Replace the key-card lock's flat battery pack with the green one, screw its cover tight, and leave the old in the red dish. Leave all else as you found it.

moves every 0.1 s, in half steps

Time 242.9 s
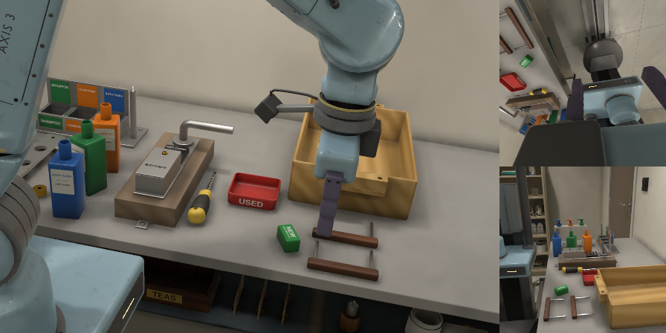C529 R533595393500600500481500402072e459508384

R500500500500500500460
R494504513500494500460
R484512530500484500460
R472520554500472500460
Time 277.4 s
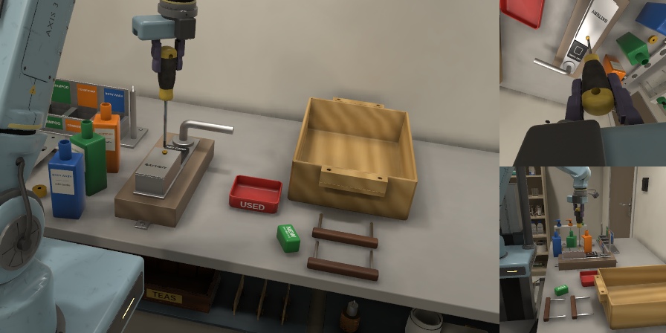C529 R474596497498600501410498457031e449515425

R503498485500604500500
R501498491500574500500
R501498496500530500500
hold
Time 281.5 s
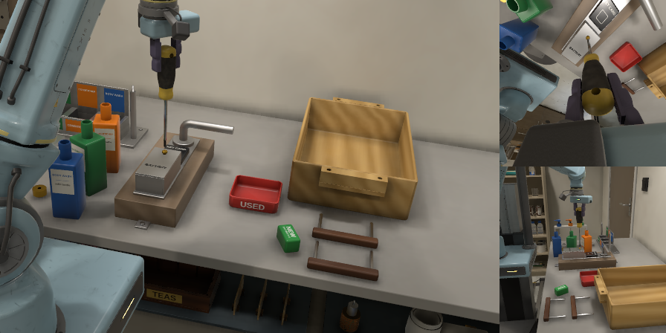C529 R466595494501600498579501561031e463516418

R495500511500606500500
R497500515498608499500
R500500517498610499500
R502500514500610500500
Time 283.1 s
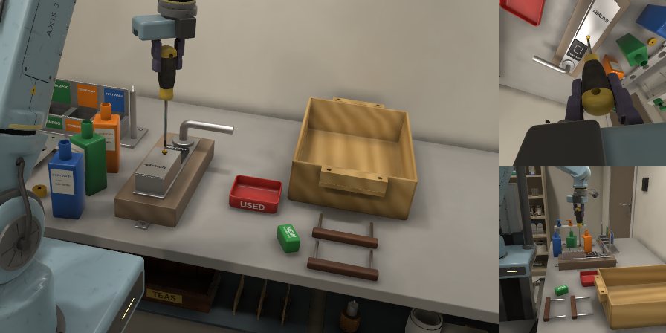C529 R473596498498600502412499453031e449515425

R503500485499606502500
R503500490498580499500
R502498494500538500500
R501498498500510500500
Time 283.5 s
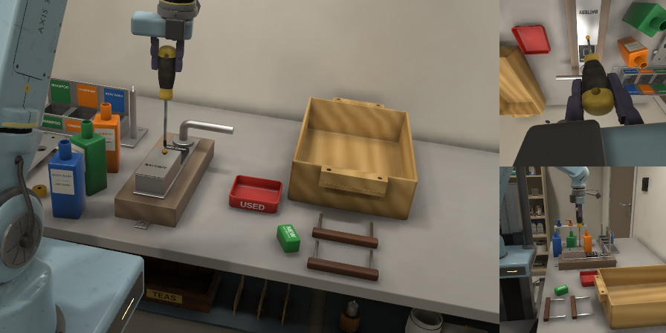C529 R474596496499600502400499498031e446514424

R500500500
hold
hold
R500512500
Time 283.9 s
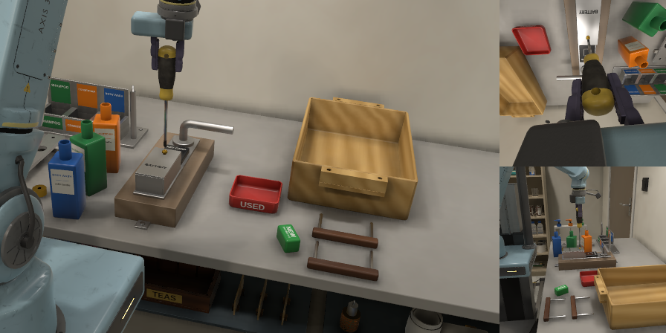C529 R474596496499600502400499499031e446514424

R500522500500494500500
R498518506500456500500
R497506510502416501500
R496504512502398501500
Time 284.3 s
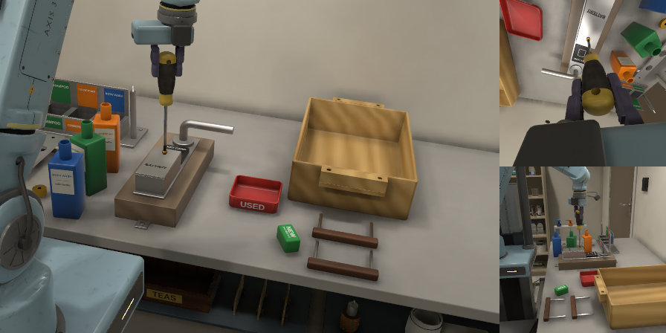C529 R474598497498600502409499458031e448515425

R494504513500396500500
R491504513500392500500
R490504510500390500500
R488504506502388501500
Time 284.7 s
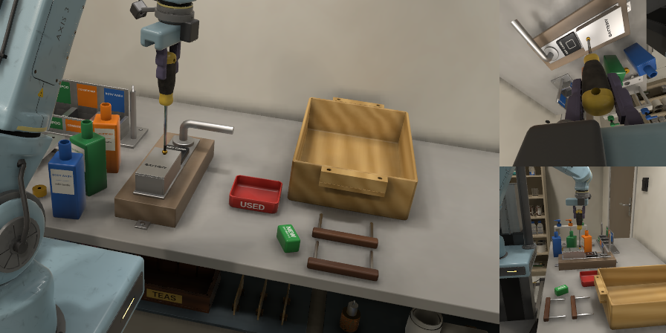C529 R471598500497600500469499405031e452516426

R485504504502388501500
R484504501500390500500
R484504498500388500500
R486504495502388501500
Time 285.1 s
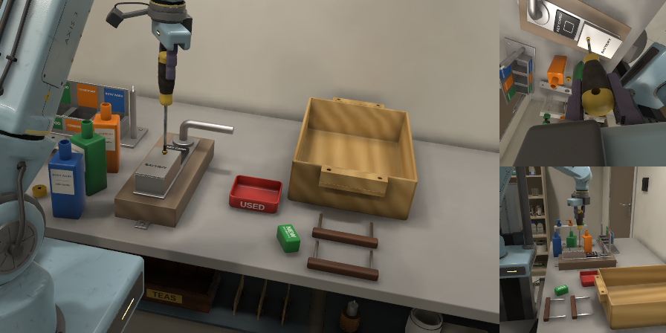C529 R468598500497600498549499413031e456517426

R489504492502388501500
R490504490500388500500
R492504487500388500500
R495504487502390501500
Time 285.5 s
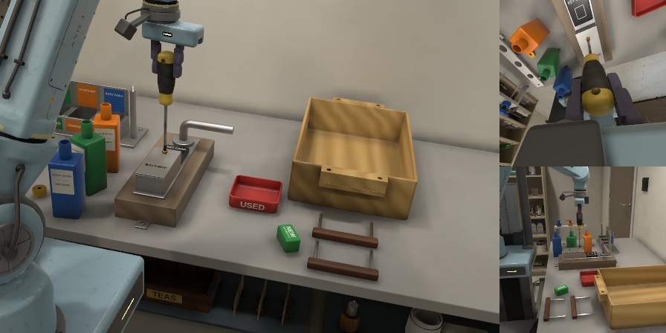C529 R466598497499600497598500479031e459517423

R499504484502388501500
R500504486500390500500
R503504485500392500500
R506504487500394500500
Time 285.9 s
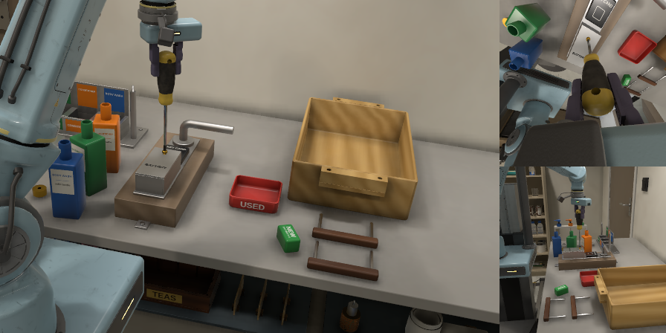C529 R466598494501600497582501557031e463517420

R511504488500392500500
R513504489500394500500
R513504492500394500500
R515504496500394500500e538512488
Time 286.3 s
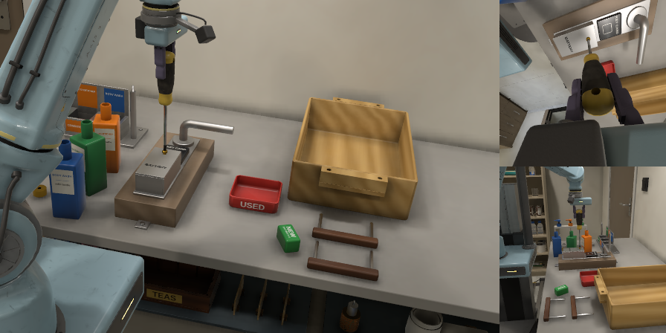C529 R469598492502600499516500599031e468517416

R514498498500412500500
R508488499500456500500
R500480500500508500500
R492486501500560500500
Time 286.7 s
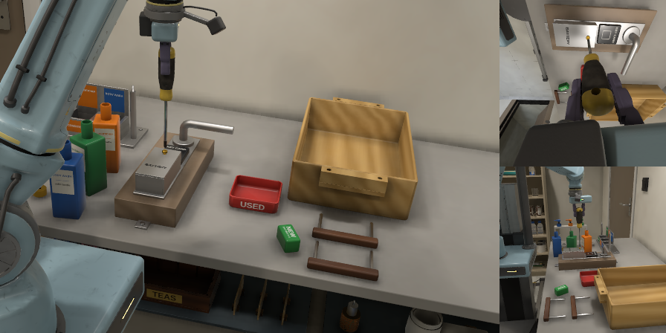C529 R470595492501600500499500600031e471518415

R488496504500594500500
R487500505498604499500
R487498508498604499500
R490498510500604500500
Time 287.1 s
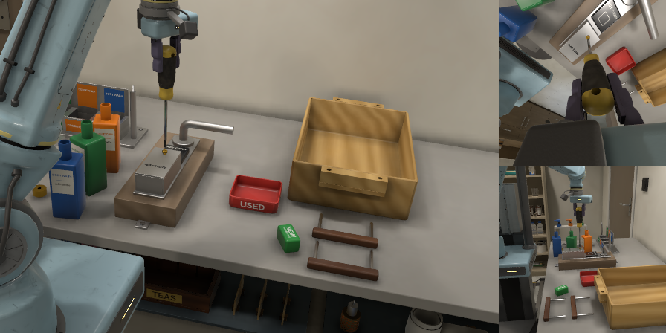C529 R467595494501600497570501572031e465516417

R492500511501604498500
R495500514500606500500
R497500515500608500500
R501500513498610499500
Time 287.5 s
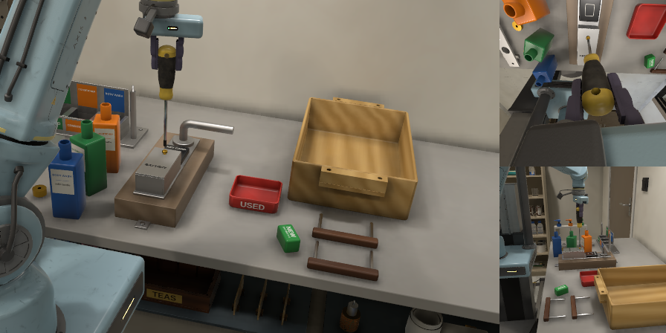C529 R466596497499600497600501499031e460516421

R502498514498610499500
R507500515500610500500
R511500513500610500500
R513500509500610500500
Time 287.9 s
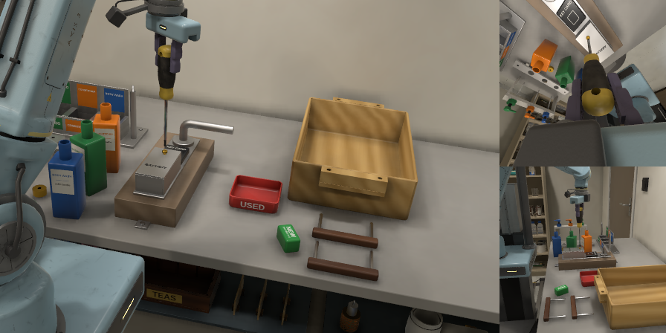C529 R468595499498600498566500425031e457517424

R513500506500610500500
R515500503500610500500
R514498500500608500500
R514500498500610500500
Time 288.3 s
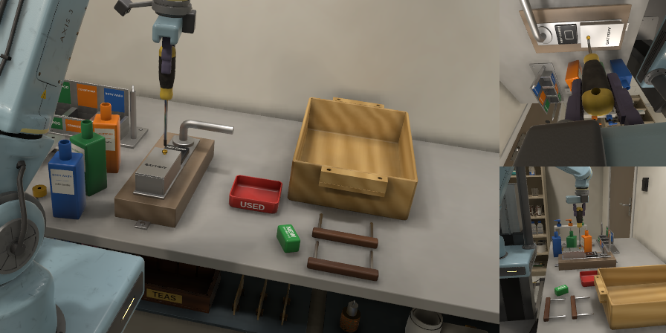C529 R471595500497600500489500401031e454516425

R513500495499612502500
R513500492499610502500
R510498490498608499500
R508498489498606499500
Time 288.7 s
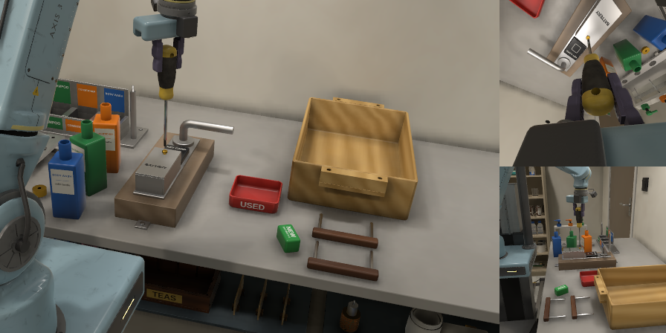C529 R473595498498600501419499442031e450515425

R505500486500604500500
R505500486500602500500
R503498490500570500500
R501500496500528500500
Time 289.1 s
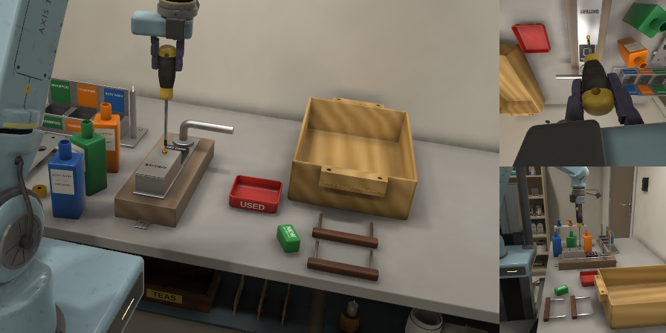C529 R474595496499600502400499498031e446514424

hold
hold
R499512502
R499522502499492502500
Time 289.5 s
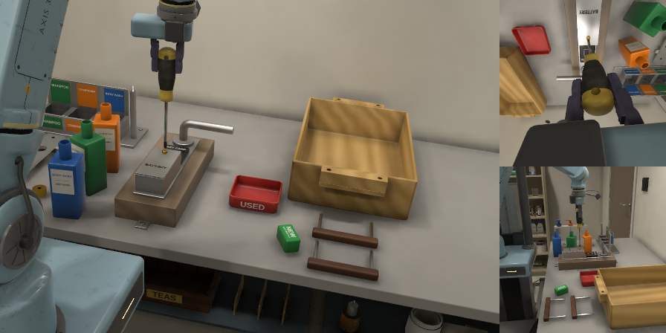C529 R474597496499600502400499498031e446514424

R498518506499456502500
R497506510502416501500
R495502514502398501500
R492502514502392501500
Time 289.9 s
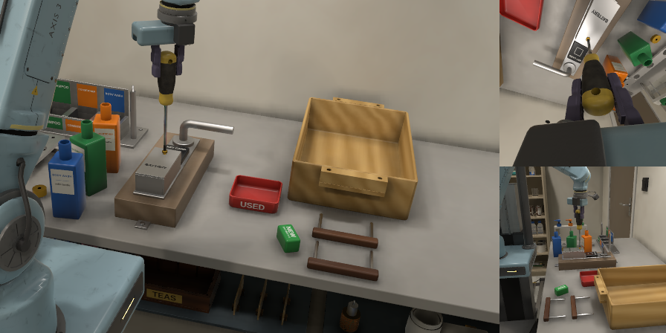C529 R473598498498600501420499441031e450515425

R491502513502392501500
R489502509502392501500
R487502508502390501500
R485502504502390501500
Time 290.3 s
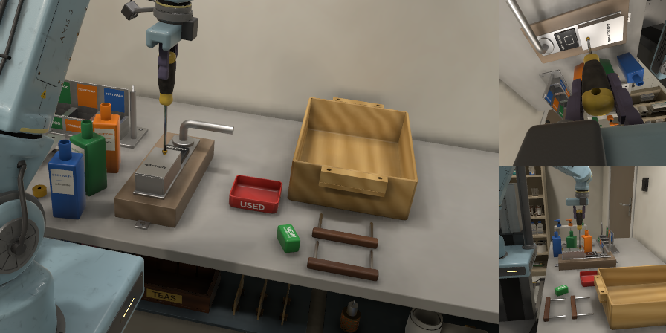C529 R471598500497600499489499401031e454517426

R484502501502388501500
R484502498502388501500
R486502495502388501500
R487502494502388501500
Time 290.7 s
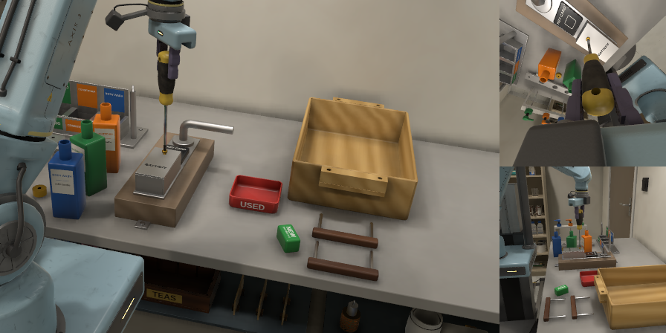C529 R467598499498600497567500425031e457517425

R490502490502390501500
R491502489502390501500
R493502485502388501500
R498502486502388501500
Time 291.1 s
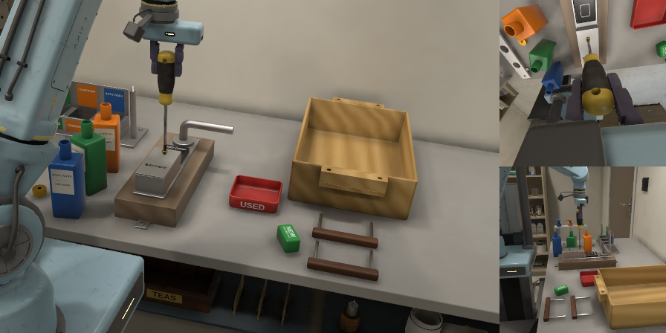C529 R466598497500600497600500500031e460517422

R500502486500390503500
R503502485500392503500
R505504486502392501500
R508504489500394500500e530506485
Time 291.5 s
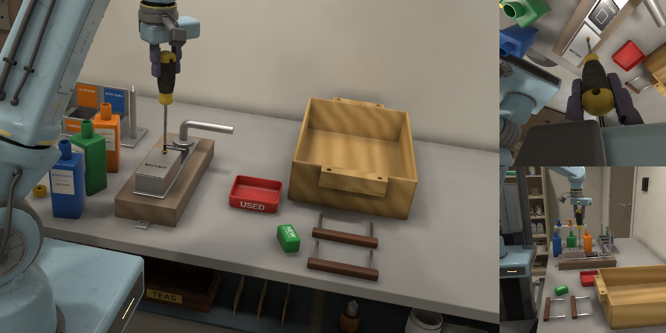C529 R467598494502600498569500572031e464517419

R511504491499392502500
R515504493500394503500
R513504495502394501500
R511498498500414500500
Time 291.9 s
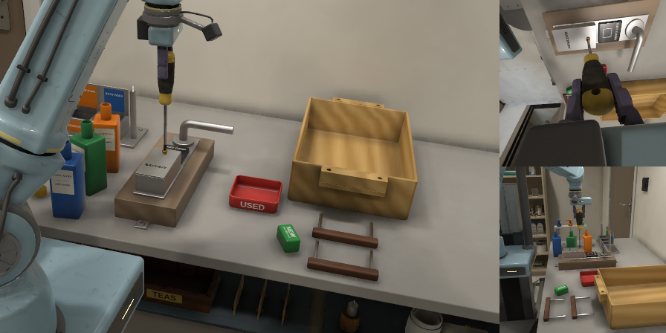C529 R469598492502600500498500600031e471518416

R506486499499454502500
R500480500500506500500
R493486500500560500500
R488496504500594500500
